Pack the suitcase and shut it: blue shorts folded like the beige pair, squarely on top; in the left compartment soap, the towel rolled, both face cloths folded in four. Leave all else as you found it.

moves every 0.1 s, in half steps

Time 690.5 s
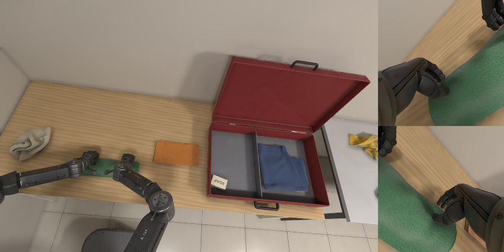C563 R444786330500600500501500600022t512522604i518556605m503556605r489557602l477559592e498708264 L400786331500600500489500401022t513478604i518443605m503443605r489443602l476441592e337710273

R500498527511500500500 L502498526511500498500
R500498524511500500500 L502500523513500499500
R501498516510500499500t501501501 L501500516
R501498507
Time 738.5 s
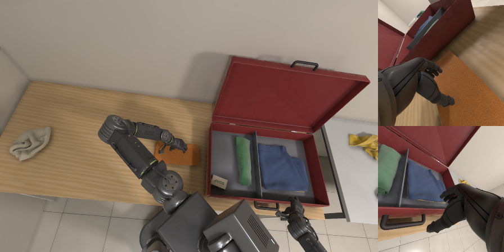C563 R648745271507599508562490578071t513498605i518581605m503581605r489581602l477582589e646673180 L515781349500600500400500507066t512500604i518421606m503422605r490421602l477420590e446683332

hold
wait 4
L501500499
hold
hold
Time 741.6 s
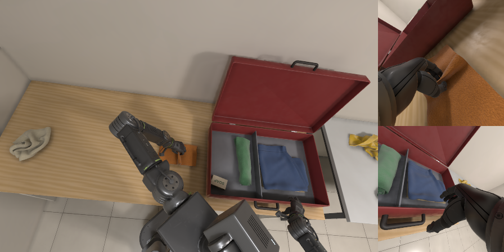C563 R648745270507599508562490578071t513498605i518581605m503581605r489581602l477582589e646673180 L516792349501600500400501507012t514466600i518442604m504441604r490440602l477439592e455687339

Lt499509503i500501500m500500501r500502500l500501500
Lt499515503i500494501m500494501r500494500l500493500
Lt499519503i500490501m500490501r500490500l500489500
Lt499518502i500490501m500490501r500491500
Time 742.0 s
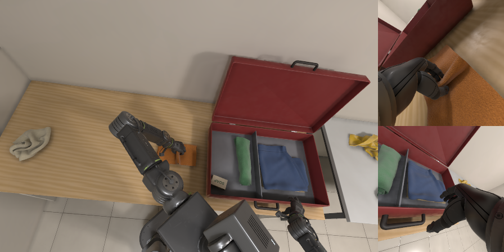C563 R648745270507599508562490578071t513498605i518581605m503581605r489581602l477582589e646673181 L516792349500600500400500507025t513477603i518440605m503439604r490438602l477436592e455687339

Lt499516501i500490501m500491501l500495499
Lt499512500i500492500m500494501
Lt500510500i500493500m500495501l500499500
Lt500501500i500499500m500501500r500502500l500502500
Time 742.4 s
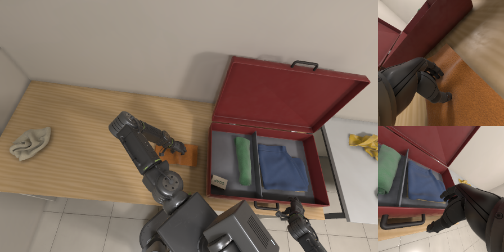C563 R648745270507599508562490578071t513498605i518581605m503581605r489581602l477582589e646673181 L516792349500600500400500507046t512491604i518433605m503432605r490433602l477431591e454687339

Lt501489500i500504500r500505500l500506500
Lt502477497i500511499m500505500
Lt503466491i500517497m500508498
Lt503468489i500518496m500509498r500503500l500502500
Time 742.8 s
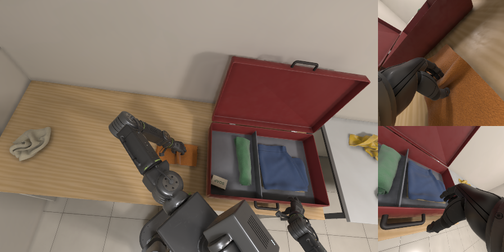C563 R648745270507599508562490578071t513498605i518581605m503581605r489581602l477582589e646673181 L516792349500600500400500507022t514473602i518440604m503436604r490437602l477436591e455687339

Lt502480493i500514497m500508499r500506500l500505500
Lt500496500i500508499r500507500l500506500
Lt499501502i500506500m500503501l500506500
Lt499504502i500505500r500505500l500505500
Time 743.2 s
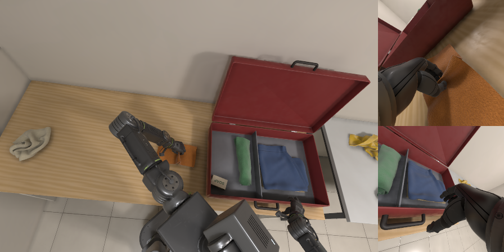C563 R648745270507599508562490578071t513498605i518581605m503581605r489581602l477582589e646673180 L516792349500600500400500507008t515464600i518444605m503443604r490444602l477442591e455687339

Lm500502501r500504500l500504500
Lt499504502i500503500r500504500l500503500
Lt499501501i500504499
Lt500491497i499509497m500504499r500503500l500502500
Lt502481491i499514495m500507498
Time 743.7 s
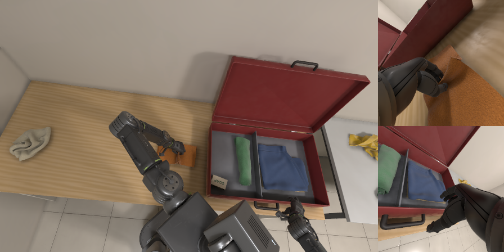C563 R648745270507599508562490578071t513498605i518581605m503581605r489581602l477582589e646673180 L516792349501600500400501507009t514467602i518446605m503445604r490447603l477447592e455687339

Lt502478490i499516495m500507498
Lt502480490l500501500
Lt502480490m500506498r500502500l500501500
Lt503479489i500517494m500508498r500503499l500502500
Ll500502500
Lt503478488i499518493m501508497r500503499l500502500
Lm501508497r500503500l500502500
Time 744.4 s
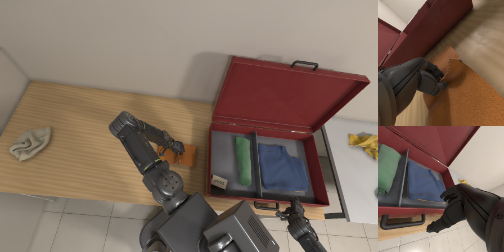C563 R648745270507599508562490578071t513498605i518581605m503581605r489581602l477582589e646673181 L516792349501600500400501507004t514464602i517447605m503448605r490450602l477450591e455687339

hold
hold
hold
L497492500
L499482499
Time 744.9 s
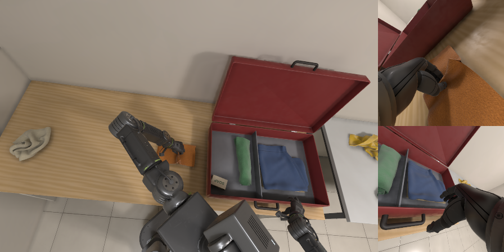C563 R648745270507599508562490578071t513498605i518581605m503581605r489581602l477582589e646673181 L516792349500600500400500507004t514464602i516447605m503448605r490451603l477451591e454687339

L499472499t503477488
L499466499
L499458496i501519493
L499452499m500508497r500502499l500501500
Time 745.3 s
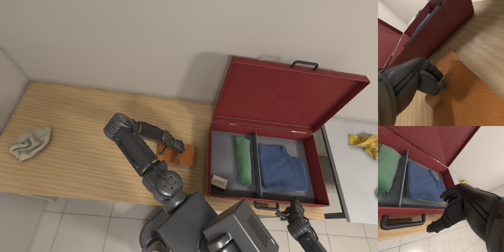C563 R648745270507599508562490578071t513498605i518581605m503581605r489581602l477582589e646673180 L516786349500600500400500507004t514464602i517447605m504448605r490452603l477451591e450685336

Re500500500 L499446499e473478476
L499448499
L499462499t503476487m500509497r500502500l500501500
hold
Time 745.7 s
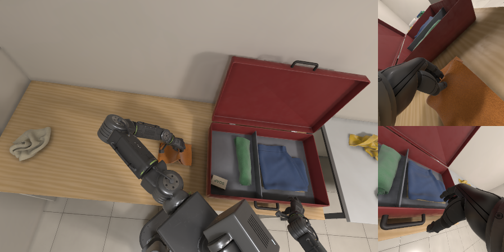C563 R648745270507599508562490578071t513498605i518581605m503581605r489581602l477582589e646673181 L516779349500600500400500507004t514464602i517447605m503449605r489452603l477452591e446682332

hold
Li499520492m501509496r500502499
L499498499
Lr500502499
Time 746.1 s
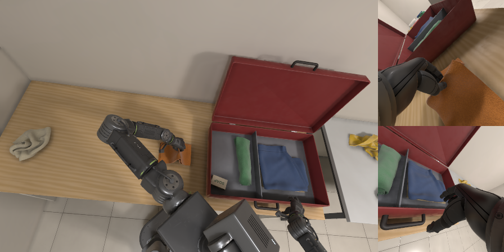C563 R648745271507599508562490578071t513498605i518581605m503581605r489581602l477582589e646673181 L516779349500600500400500507003t513464602i514448605m503449605r489453602l477453591e446682332

Ll500501500
hold
L499498499
L500484497
L500466497t504475486
L500450497500498500500
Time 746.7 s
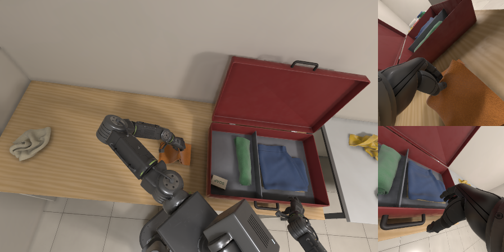C563 R648745271507599508562490578071t513498605i518581605m503581605r489581602l477582589e646673180 L516777349500600500400500507003t513464602i514448605m503449605r489453602l477454591e445681330

L499444499
L499442499
L500442497
L501442499499498499500
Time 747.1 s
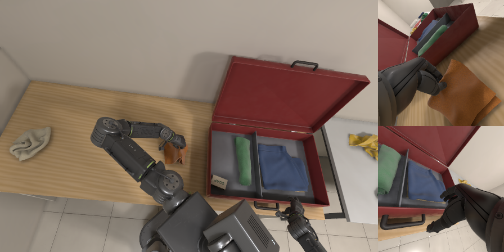C563 R648745270507599508562490578071t513498605i518581605m503581605r489581602l477582589e646673180 L516768349500600500400500506003t513464602i514448605m503449605r489453602l477454591e441678326

L503442500500496497500
L504440502500494497500
L506440500502492496500
L506440500500492494500
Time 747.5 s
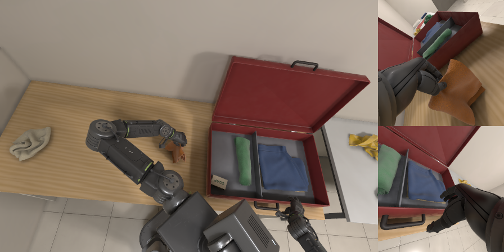C563 R648745270507599508562490578071t513498605i518581605m503581605r489581602l477582589e646673181 L516758349501600500400501503003t513464602i514448605m503449605r489453602l477454591e438675322

L506444500499492496500
L503458500499494496500
hold
hold
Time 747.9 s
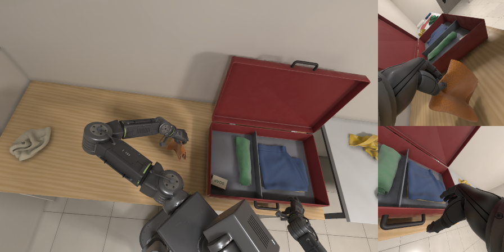C563 R648745270507599508562490578071t513498605i518581605m503581605r489581602l477582589e646673181 L517751349504600500400504500003t513464602i514448605m503449605r489453602l477454591e436674318

hold
hold
hold
hold
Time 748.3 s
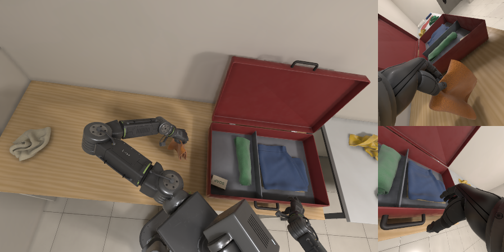C563 R648745271507599508562490578071t513498605i518581605m503581605r489581602l477582589e646673181 L517751349504600500400504500003t513464602i514448605m503449605r489453602l477454591e436674318

hold
hold
hold
hold
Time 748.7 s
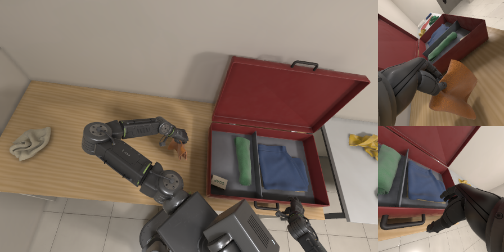C563 R648745270507599508562490578071t513498605i518581605m503581605r489581602l477582589e646673181 L517751349504600500400504500003t513464602i514448605m503449605r489453602l477454591e436674318

hold
hold
hold
hold
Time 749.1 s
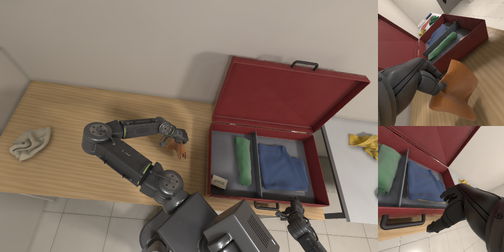C563 R648745270507599508562490578071t513498605i518581605m503581605r489581602l477582589e646673181 L517751349504600500400504500003t513464602i514448605m503449605r489453602l477454591e436674318

hold
hold
hold
hold
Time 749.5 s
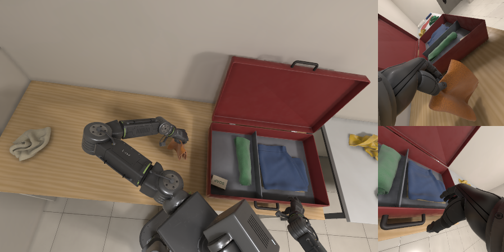C563 R648745270507599508562490578071t513498605i518581605m503581605r489581602l477582589e646673181 L517751349504600500400504500003t513464602i514448605m503449605r489453602l477454591e436674318

hold
hold
hold
hold
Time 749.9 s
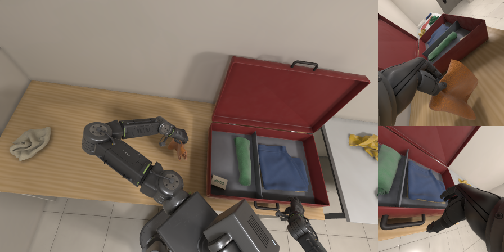C563 R648745270507599508562490578071t513498605i518581605m503581605r489581602l477582589e646673181 L517751349504600500400504500003t513464602i514448605m503449605r489453602l477454591e436674318

hold
hold
hold
hold
hold
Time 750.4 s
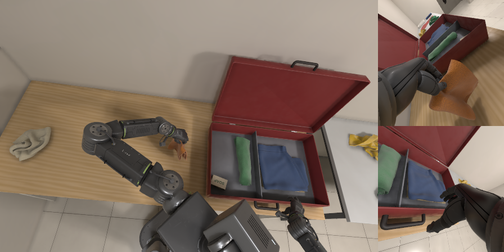C563 R648745270507599508562490578071t513498605i518581605m503581605r489581602l477582589e646673181 L517751349504600500400504500003t513464602i514448605m503449605r489453602l477454591e436674318

L518478508500492497500
L535458517502486496500
L550442525502480493500
L555436528502478490500
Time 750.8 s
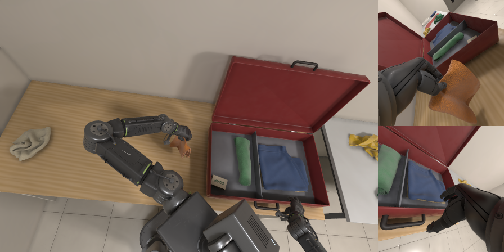C563 R648745270507599508562490578071t513498605i518581605m503581605r489581602l477582589e646673181 L523745352506600501400506492003t513464602i514448605m503449605r489453602l477454591e437673320

L557436529502478490500
L557436526502478490500
L560440524502478490500
L561446520502478490500
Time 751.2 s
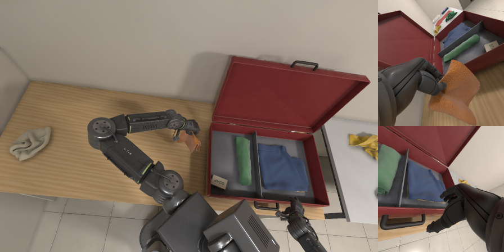C563 R648745270507599508562490578071t513498605i518581605m503581605r489581602l477582589e646673181 L532735357511599502403511480003t512464602i514448605m503449605r489453602l477454591e439674323

L570458511502474493500
L576470503502468496500r501502500
L584482494501464499500
L590490488501462499500
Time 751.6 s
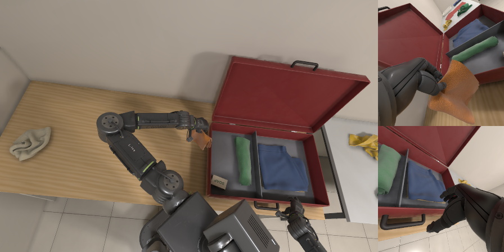C563 R648745270507599508562490578071t513498605i518581605m503581605r489581602l477582589e646673181 L545730358512599504407512464004t512464602i514448605m503449605r489453603l477454591e445676331

L594494484501460499500
L594494484502460496500
L596494483502460496500
L594494484503460497500
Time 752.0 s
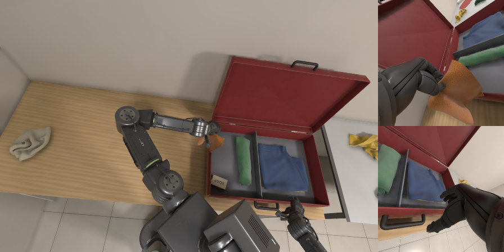C563 R648745270507599508562490578071t513498605i518581605m503581605r489581602l477582589e646673181 L560730355511599507417513445003t511464602i514448605m503449605r490453603l477454591e458682342

L596494483501460499500r500503499
L594496484501460499500
L589500481500460500500
L580504478500462500500e630518535
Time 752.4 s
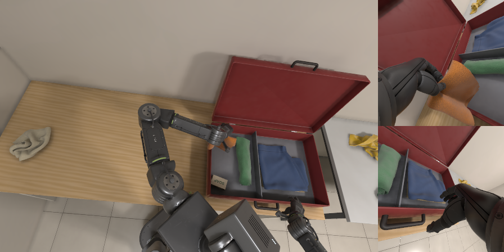C563 R648745270507599508562490578071t513498605i518581605m503581605r489581602l477582589e646673180 L575730353510599509432514428003t510465602i514448605m503449605r489452603l477454591e478688351

L566512469499464501500r501507497e623466531
Re500502500 L550520465497464503500e618418522
L530528464497464503500e611388512
L517532465497462503500t506475486e610386499
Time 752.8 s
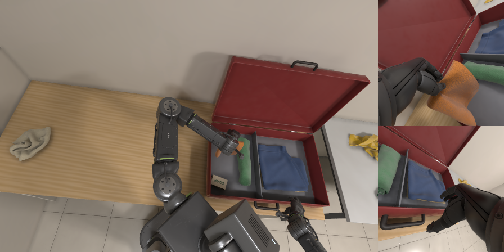C563 R648745270507599508562490578071t513498605i518581605m503581605r489581602l477582589e646674180 L584733347507599509447511416003t510465602i514448605m503449605r489453603l477454591e498680355

L510536466496462504500e611398488
L507536466496462504500e613416478
L507538466496462504500e610432472
L507538466496464504500e600450470
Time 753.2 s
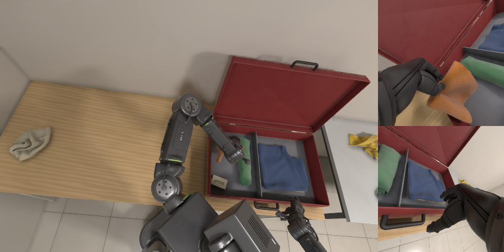C563 R648745270507599508562490578071t513498605i518581605m503581605r489581602l477582589e646673180 L585740342504600508465508407003t509465602i514449605m503449605r489453603l477454591e515665353

L505540471494466503500e588474471
L503544473493470504500e573494476
L499546479491474502500e562504478
L498548480491474502500e559504478
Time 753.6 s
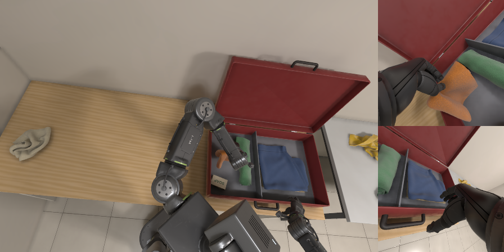C563 R648745270507599508562490578071t513498605i518581605m503581605r489581602l477582589e646673180 L586747338501600504481504402003t509465602i514449605m503449605r489453603l477454591e528662348

L497550481493476501500e552502479
L497548481493476501500t508474486e550504478
L496534487494484500500e536504483
L497516494497490500500
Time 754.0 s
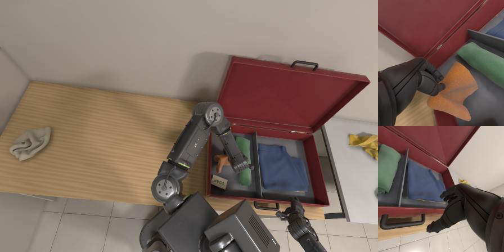C563 R648745270507599508562490578071t513498605i518581605m503581605r489581602l477582589e646674180 L586754335500600500493500400003t508465602i514449605m503449605r489453603l477454591e536663345

L497504497
Lm500509496
hold
hold
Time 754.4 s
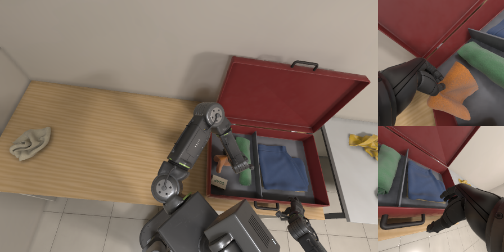C563 R648745270507599508562490578071t513498605i518581605m503581605r489581602l477582589e646673180 L586755335500600500494500400003t508465602i514449605m503449605r489453603l477454591e537663344

hold
Li503519493
L496498501
hold
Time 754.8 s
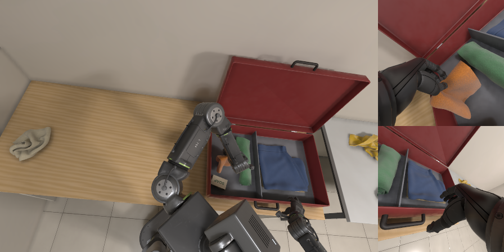C563 R648745270507599508562490578071t513498605i518581605m503581605r489581602l477582589e646673180 L586755335500600500494500400002t514467603i525453605m503451605r489455603l477454591e537663344

Lt503472485m501509497l500501500
Li492514493m501509496
L497500500t503471484
Li492515493l500501500
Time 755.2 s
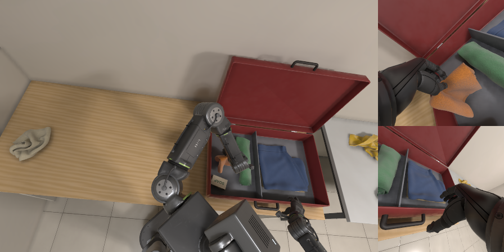C563 R648745270507599508562490578071t513498605i518581605m503581605r489581602l477582589e646673180 L586755335500600500494500400002t513466603i522452605m503451605r490456602l477455591e537663344

hold
hold
Lt505472485i498518492
hold
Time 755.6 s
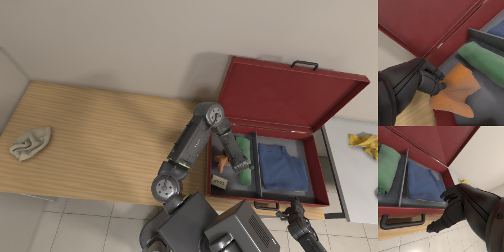C563 R648745270507599508562490578071t513498605i518581605m503581605r489581602l477582589e646673180 L586755335500600500494500400002t511465603i517451606m503451605r490457602l477455591e537663344

Li499519492
hold
hold
Lm501510496l500501500
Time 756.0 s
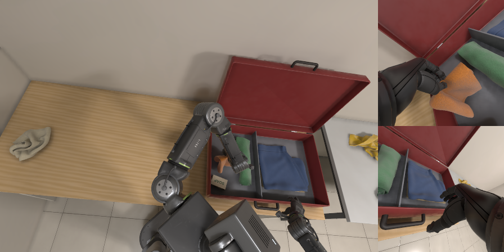C563 R648745270507599508562490578071t513498605i518581605m503581605r489581602l477582589e646673180 L586755335500600500494500400002t513465603i521451606m503451605r490457602l477455591e537663344

hold
hold
Lt504471484
hold
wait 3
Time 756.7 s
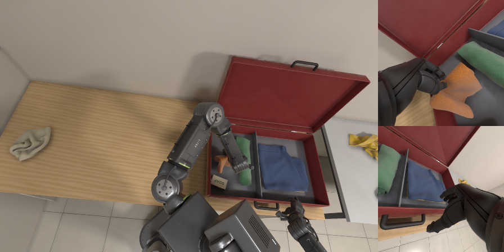C563 R648745270507599508562490578071t513498605i518581605m503581605r489581602l477582589e646673180 L586755335500600500494500400002t513465603i521451606m504451606r490457601l477456591e537663344

L496482522500512500500
L498470545500522500500
L497464565501526499500
L497472573506522497500
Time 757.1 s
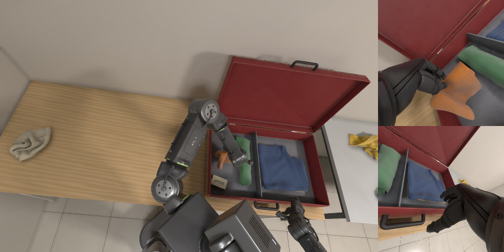C563 R648745270507599508562490578071t513498605i518581605m503581605r489581602l477582589e646673180 L586751342500600500483500401002t514465604i521451606m504451606r490457601l477456591e531660346

L497482579509518498500
L500490579510516496500e451516521
L501494581510514496500e441538527
L501498581510514496500e441548527
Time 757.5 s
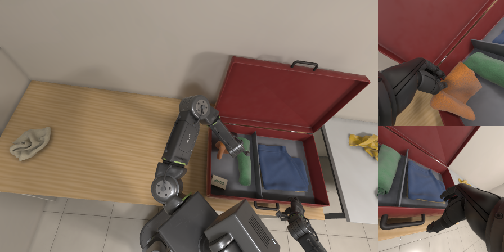C563 R648745270506599508562490578071t513498605i518581605m503581605r489581602l477582589e646673180 L587749355502600505475506403002t514465603i521451606m504451606r490457601l477456591e523661350

L499498582510514496500e441552524
L498498581510516496500e441556522
L498500578511516498500e445554518
L498502572511514498500e457548512
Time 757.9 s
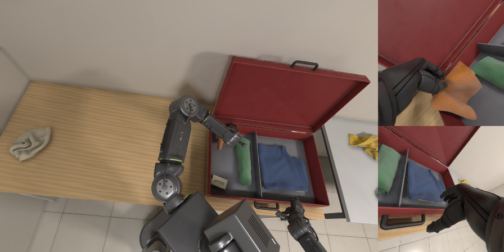C563 R648745270507599508562490578071t513498605i518581605m503581605r489581602l477582589e646673180 L587749368504599510466511406001t514465603i521451606m504451606r490457601l477456591e513669354

L499506558509510498500e467544509
L500508547e476540506
L500512530
L498518515
